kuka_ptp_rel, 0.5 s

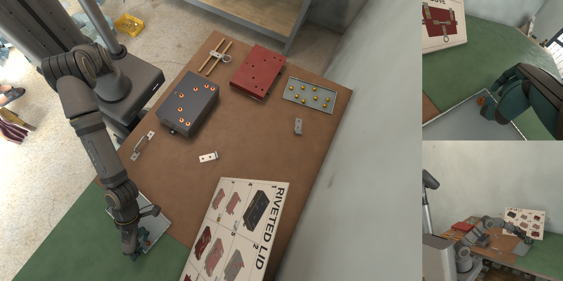R joints 35 44 -2 79 -48 21 85, 538 -397 23, 27 -5 -96, 23 -97 11, 6, tips 14 26 90, 15 53 92, 6 36 62. Torso joints 502. Base. Camera 675 -208 702, -19 29 -94, 85 52 -1

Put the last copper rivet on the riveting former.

PTP_REL {A1 -2.99, A2 2.33, A3 -3.29, A4 -0.37, A5 -1.38, A6 -1.71, A7 4.43}
GRIP(0.6)
SET_thumb({thumb_x -0.1, thumb_y 3.8, thumb_z -0.7})
SET_index({index_x 0.0, index_y -4.9, index_z 0.1})
